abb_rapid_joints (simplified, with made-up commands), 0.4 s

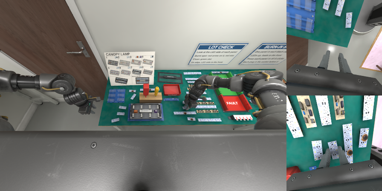R joints 67 41 -115 82 -56 -6 37, 419 -373 18, -17 -1 -99, -98 -8 17, 24. L joints 82 54 -120 124 -60 -24 -115, 352 349 142, 1 0 -100, -100 0 -1, 28. Torso joints 865. Base. Camera 116 0 782, 48 0 -88, 0 -100 0
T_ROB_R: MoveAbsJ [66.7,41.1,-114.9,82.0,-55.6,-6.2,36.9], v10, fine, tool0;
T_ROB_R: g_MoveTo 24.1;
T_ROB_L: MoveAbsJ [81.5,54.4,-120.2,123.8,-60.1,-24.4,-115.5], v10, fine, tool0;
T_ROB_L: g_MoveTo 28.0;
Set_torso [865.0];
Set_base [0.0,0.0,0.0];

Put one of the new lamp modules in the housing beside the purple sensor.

T_ROB_R: MoveAbsJ [73.0,43.9,-114.4,93.7,-61.2,-7.8,45.0], v150, fine, tool0;
T_ROB_R: g_MoveTo 18.2;
T_ROB_L: MoveAbsJ [81.5,54.4,-120.2,123.8,-60.1,-24.4,-115.6], v10, fine, tool0;
